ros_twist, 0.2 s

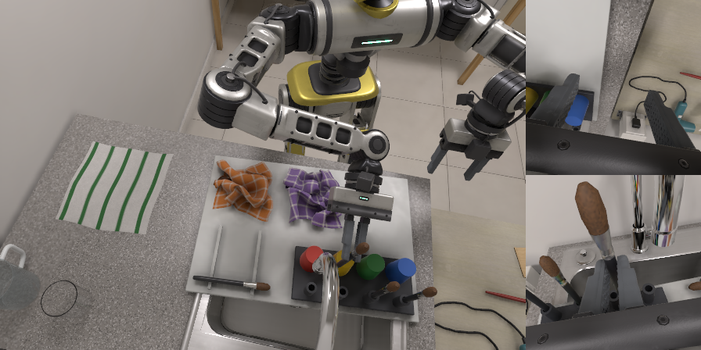R 571 -170 378, 87 -30 -39, -31 -95 4, 10. L 416 111 353, 24 -9 -97, 35 94 0, 72. Base. Camera 702 -379 1011, -45 10 -89, 16 99 3

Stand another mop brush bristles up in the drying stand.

right_twist: {linear: {x: 0.108, y: 0.015, z: -0.027}, angular: {x: 0.10, y: -0.15, z: -0.12}}
right_gripper: {position: 0.007}
left_twist: {linear: {x: 0.000, y: 0.000, z: 0.000}, angular: {x: 0.00, y: 0.00, z: 0.00}}
left_gripper: {position: 0.072}
cmd_vel: {linear: {x: 0.000, y: 0.000}, angular: {z: 0.00}}
